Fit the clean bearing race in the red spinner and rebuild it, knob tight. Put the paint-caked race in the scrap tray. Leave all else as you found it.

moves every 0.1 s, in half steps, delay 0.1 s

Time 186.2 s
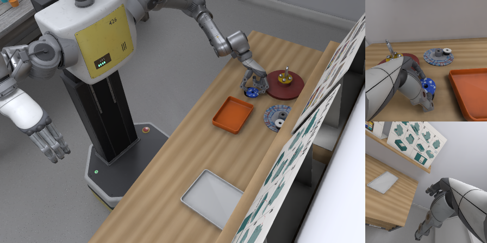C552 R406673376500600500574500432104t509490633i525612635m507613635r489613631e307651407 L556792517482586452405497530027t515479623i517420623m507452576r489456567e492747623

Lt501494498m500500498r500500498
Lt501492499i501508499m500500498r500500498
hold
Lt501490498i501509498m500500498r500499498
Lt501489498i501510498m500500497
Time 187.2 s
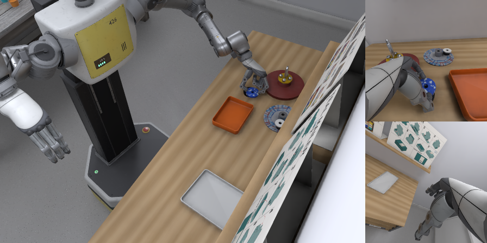C552 R406673376500600500574500432104t509490633i525612635m507613635r489613631e307651407 L556792517482586452405497530027t515480622i517420624m507452570r489454562e492747623

L500498500
L500494500
L499484501
L497472500
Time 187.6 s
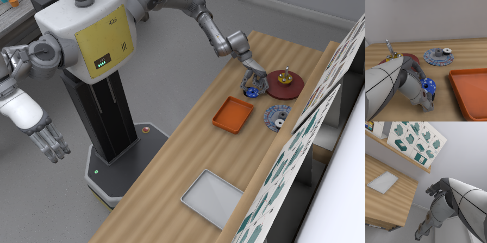C552 R406673376500600500574500432104t509490633i525612635m507613635r489613631e307651407 L556792517482586452405496530027t515479623i517420624m507451569r489454561e492747623

L493456496t502486497m500500499r500500499
L490446490500502500500
L486456485501512499500
L485476481501524499500
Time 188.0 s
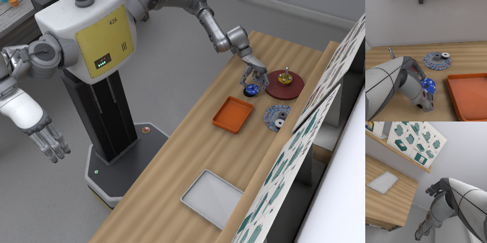C552 R406673376500600500574500432104t509490633i525612635m507613635r489613631e307651407 L555784516482586452405497530027t515479623i517420624m507451568r489454561e494744624

L478490474503534497500
L473494468503536497500
L468494464503536497500
L470496462502538496500
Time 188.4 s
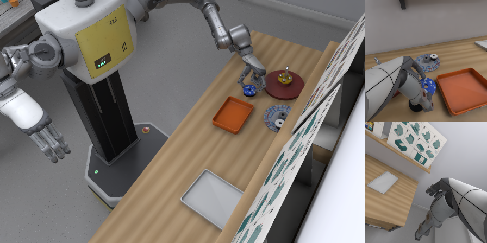C552 R406673376500600500574500432104t509490633i525612635m507613635r489613631e307651407 L551781511475587458412497547027t515479623i517420624m507451568r489454560e502736624

L470496462502538496500
L467496462503536497500
L467494462503536497500
L467494462503536497500
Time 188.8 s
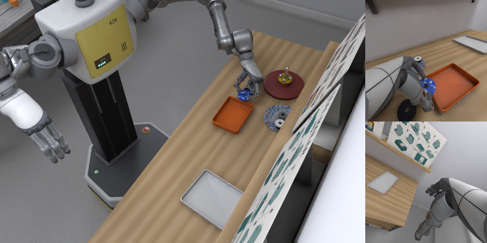C552 R406673376500600500574500432104t509490633i525612635m507613635r489613631e307651407 L543781502467589469429498571027t515479623i517420624m507451568r489454560e511729619

L468494464504536496500
L467496462504536496500
L468496464503536497500
L471496467501532499500
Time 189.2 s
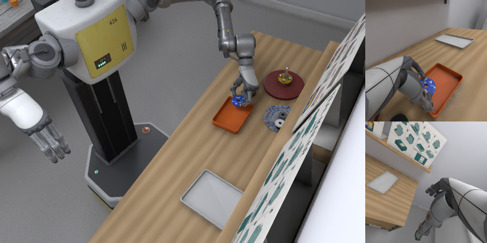C552 R406673376500600500574500432104t509490633i525612635m507613635r489613631e307651407 L537781496463591480447498585027t515479623i517420624m507451568r489454560e520726612

L477496472500528497500
L482496478502524496500
L486496485503520497500
L490498490501516499500
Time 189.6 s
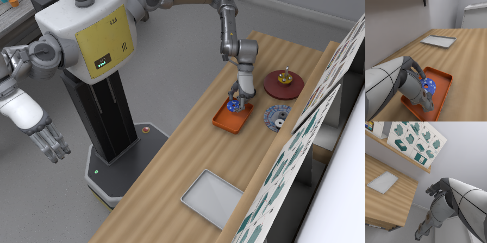C552 R406673376500600500574500432104t509490633i525612635m507613635r489613631e306651407 L532781489461592490468497595027t515479623i517420624m507451568r489454560e525726604

L489504491500510500500
L489508491
L493508496
L497502500
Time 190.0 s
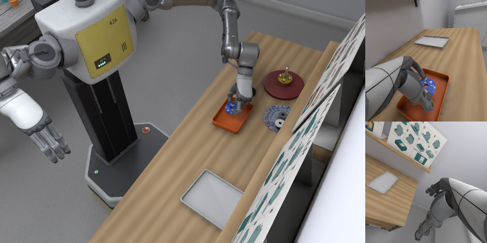C552 R406673376500600500574500432104t509490633i525612635m507613635r489613631e306651407 L529782487461592494477496597027t515479623i517420624m507451568r489454560e527727600

hold
hold
L499500501500508503500
L498502504500516506500
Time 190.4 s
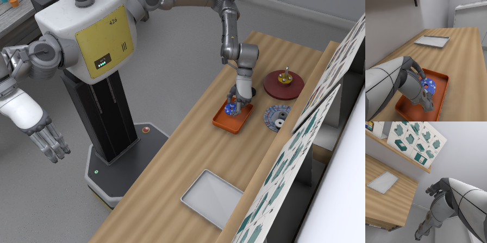C552 R406673376500600500574500432104t509490633i525612635m507613635r489613631e306651407 L529782486461592495478496597027t515479623i517420624m507451568r489454560e527727600

L498504504500524508500
L498506507500530511500
L497508506498532513500
L497508503498532513500
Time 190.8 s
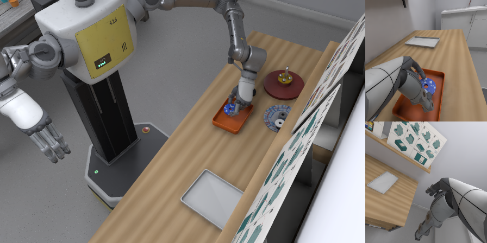C552 R406673376500600500574500432104t509490633i525612635m507613635r489613631e306651407 L529784488454589502497496600027t515479623i517420624m507451568r489454560e529726596

L497514503498526510500
L497524503501516507500t504486496i501513496
L498530504500508503500
L498528504t504486496
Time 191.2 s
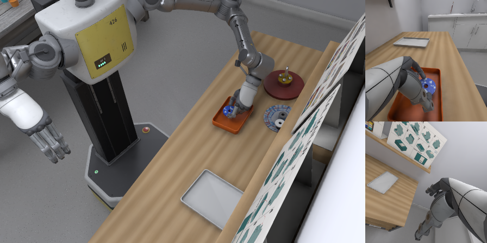C552 R406673376500600500574500432104t509490633i525612635m507613635r489613631e306651408 L528787488450586509512497599027t515479623i517420624m507451568r489454560e530730590

L498522504t504486497
L499516501
hold
hold
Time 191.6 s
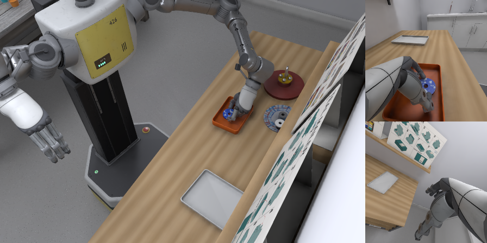C552 R406673376500600500574500432104t509490633i525612635m507613635r489613631e306651408 L528793488449586510514497599027t515479622i517420624m507451568r489454560e529733589

hold
L499500501t503489498i501510497
Lt501496499i500504499
Lt500501500i500499500
hold
Lt500501500i500498500
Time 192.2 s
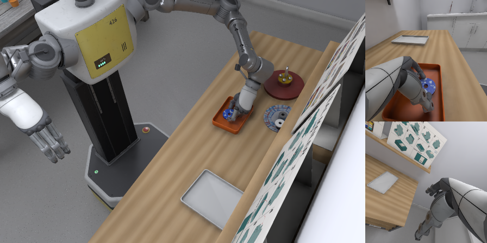C552 R406673376500600500574500432104t509490633i525612635m507613635r489613631e306651408 L528793488450586509513497599028t515480622i517420624m507451568r489454560e529733589

Lt500502500i500498500
Lt499504502i499496501
Lt499505504i500494504m500501504r500501504
Lt500503502m500502507r500501506
Lt499501501i500498502m500502508r500501506
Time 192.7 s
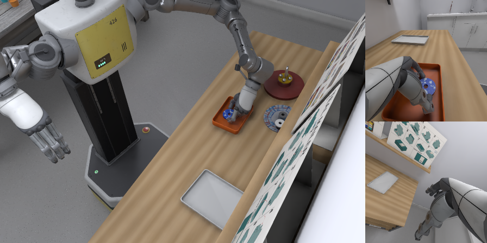C552 R406673376500600500574500432104t509490633i525612635m507613635r489613631e306651408 L528793488450586510513497599034t514484624i516415625m507452569r489454561e529733589

Lt500500501m500500507r500501506
L501496501t500501501m500500505r500502505
L499490501
L499472501r500501502e508482500
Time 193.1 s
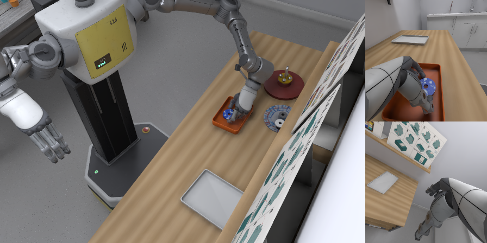C552 R406673376500600500574500432104t509490633i525612635m507613635r489613631e306651408 L528793488450586510513497599035t514485626i516413627m507453578r489456569e529733589

L501454504m500500501
L516446520500494503500
L533450541500488506500
L553468562500480508500
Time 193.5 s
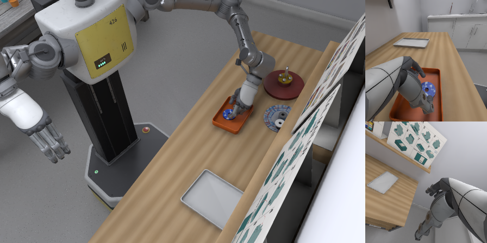C552 R406673376500600500574500432104t509490633i525612635m507613635r489613631e306650408 L529785490449586509512497599036t513485626i516413627m507453580r489457571e531728591

L567488577498476510500
L574500587500472511500
L573500586500472511500
L567500577500476508500
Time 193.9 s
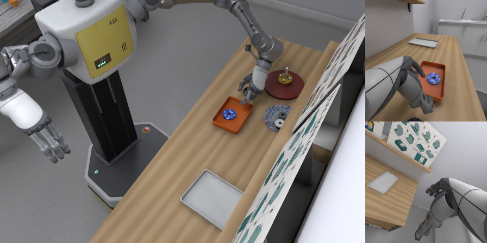C552 R406673376500600500574500432104t509490633i525612635m507613635r489613631e306650408 L542781504443582499495498600036t513485626i516413627m507453580r489457571e528721603

L559502568500478508500e489480527
L544508552501482507500e494490514
L530514538501488504500
L516520520
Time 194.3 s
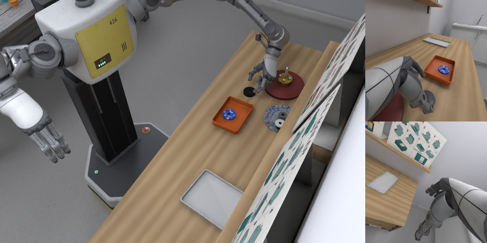C552 R406673376500600500574500432104t509490633i525612635m507613635r489613631e306651407 L555782518439578489479497598036t513485626i516413627m507453580r489457571e525718609

L507524510
L500516503500500500500
hold
hold
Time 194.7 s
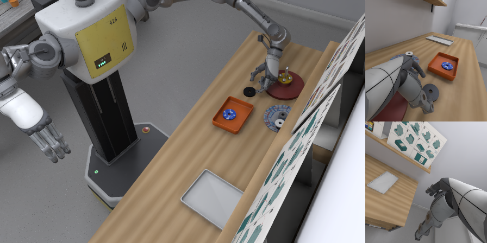C552 R406673376500600500574500432104t509490633i525612635m507613635r489613631e306650408 L557786521438578487477497597036t513485626i516413627m507453580r489457571e524720609

hold
L489510500
L479524498
L476530498
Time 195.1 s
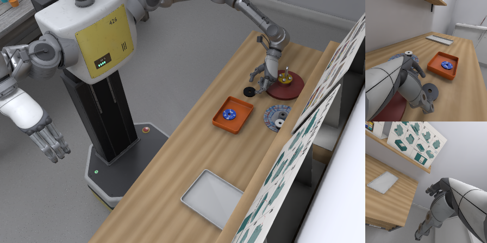C552 R406673376500600500574500432104t509490633i525612635m507613635r489613631e306650408 L556787521438578487477497597036t513485626i516413627m507453580r489457571e524721609

L482528498
L489524500
L494518500
hold
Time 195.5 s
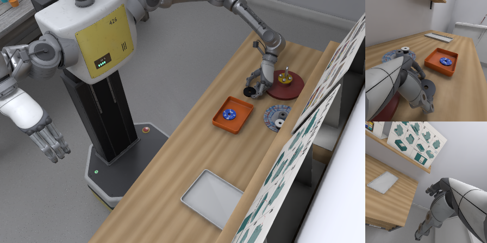C552 R406673376500600500574500432104t509490633i525612635m507613635r489613631e306650408 L553794520438578487477497597036t513485626i516413627m507453580r489457571e522724609

L499502501
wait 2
Lt501497497i500504497
Lt502493496i501507496
L499500501t502490497i501510497
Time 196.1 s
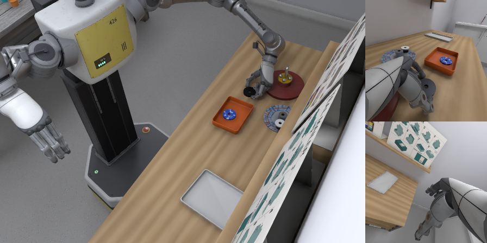C552 R406673376500600500574500432104t509490633i525612635m507613635r489613631e306650408 L553794520438578487477497597035t514485626i516414627m507453580r489457571e522725609

Lt499500502i500501501
Lt499499503i500503501m500500498r500500498
Lm500500497r500500497
Lt500496500i500503499m500500497
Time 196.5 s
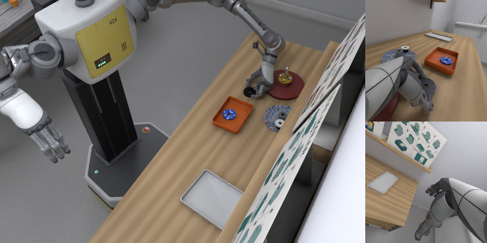C552 R406673376500600500574500432104t509490633i525612635m507613635r489613631e306650408 L553794520438578487477497597030t514482625i517418625m507453580r489457571e522725609

Lt500496499m500500497r500499498
Li500503498r500499498
Lt500496499
Lt500496499m500500499
Lt501495497i501505499
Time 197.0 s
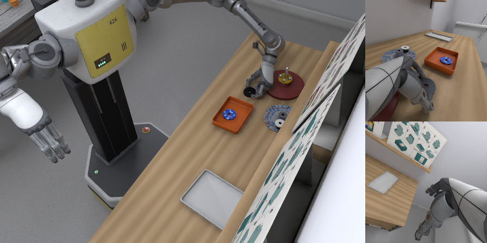C552 R406673376500600500574500432104t509490633i525612635m507613635r489613631e306650407 L553794520438578487477497597029t514481625i516419624m507453576r489456567e522725609

hold
hold
hold
hold
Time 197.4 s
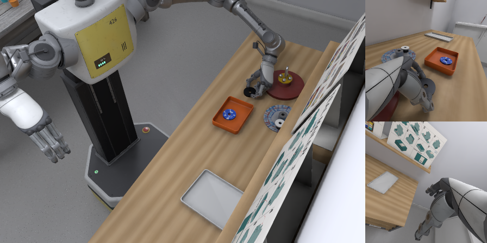C552 R406673376500600500574500432104t509490633i525612635m507613635r489613631e306650407 L553794520438578487477497597027t515480623i517420624m507453575r489456567e522725609

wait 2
L499498501
L499494501
L499482501t500495499i500504499
L499468501t500494499i500505499r500500499
L501448501t500493498i500506498m500499499
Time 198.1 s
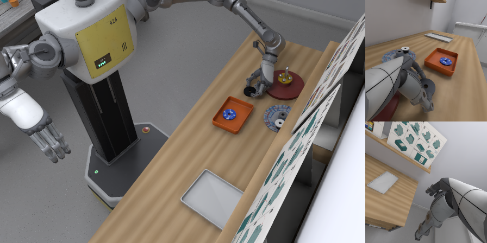C552 R406673376500600500574500432104t509490633i525612635m507613635r489613631e306650407 L553792520438578487476497597027t515480623i517420624m507453575r489456566e522724609

L504434502500498500500t500493498i501507498m500499498r500499498e508456512
L515434505500488500500t500491498i501509497m500499497
L527442508500474500500t500490498i501510497r500499498
L535446511500466500500t501490498i502511497m500500498
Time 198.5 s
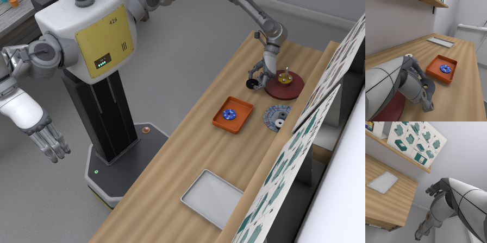C552 R406673376500600500574500432104t509490633i525612635m507613635r489613631e306650408 L555780521439578484471497596027t515479622i517420624m507452572r489455565e523716612

L541448514500462500500t501489498i502512497m500500498r500500498
L543448514500462500500t501488498i502513496
L543450514500460500500t501487498i502514496m500500498r500499498
L544452511499460499500t501486497i502514495
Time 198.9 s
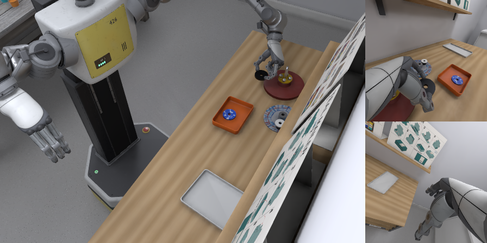C552 R406673376500600500574500432104t509490633i525612635m507613635r489613631e306650408 L565769522446578468446496584027t515480623i517420624m507452570r489455562e521705619

L544458511499462499500t501486497m500499498r499499498
L542468513500462500500t501486496
L542476513500460500500t501486496e497442503
L542484513500460500500t501486496e500444497
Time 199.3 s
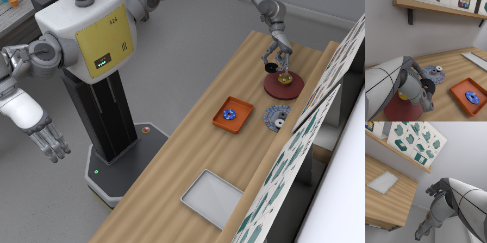C552 R406673376500600500574500432104t509490633i525612635m507613635r489613631e306650408 L575762524457578454424496565028t515480623i517420624m507451568r489453560e519693622

L542490513501460499500t501486497
L542494513501462499500t501486497
L539492512499464499500t501486497
L529494511499470499500t501486497
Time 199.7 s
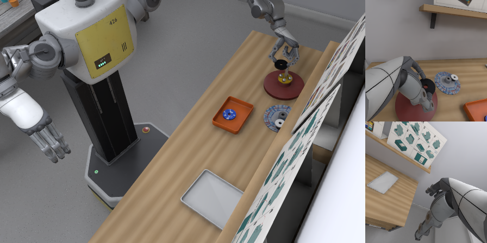C552 R406673376500600500574500432104t509490633i525612635m507613635r489613631e307651407 L585760526472578444409496541028t515480623i517420624m507451568r488454560e520682621

L517496506499476499500t501486497
L511500503500480500500t501486497
L513502505500480500500t501486497
L514504506499486499500t501486497
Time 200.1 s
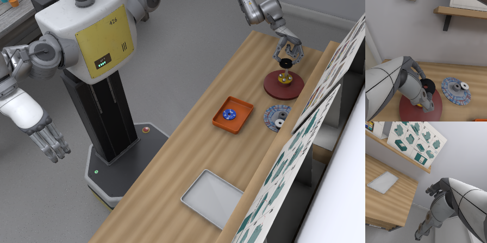C552 R406673376500600500574500432104t509490633i525612635m507613635r489613631e307651407 L590760527481578440403496525028t515480623i517421624m507451568r488454560e518684622

L513514505t501486497
L508512500t501486497
Lt501486497
L499498501t501486497
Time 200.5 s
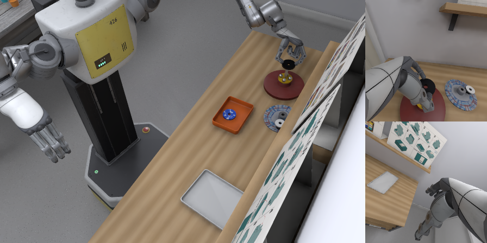C552 R406673376500600500574500432104t509490633i525612635m507613635r489613631e307651407 L592762528484578439402497521028t515480623i517421624m507451568r488454560e518690623

Lt501486497
Lt501486496
Lt501486496
L497500500t501486497
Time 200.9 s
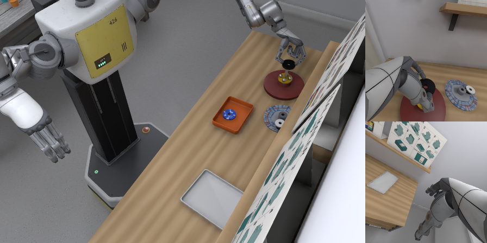C552 R406673376500600500574500432104t509490633i525612635m507613635r489613631e307651407 L592762528485578439402497521028t515480623i517421624m507451568r488454560e518690623

L494504500t501486497
L494510500t501486497
L494514500t501486497
L497516500t501486497
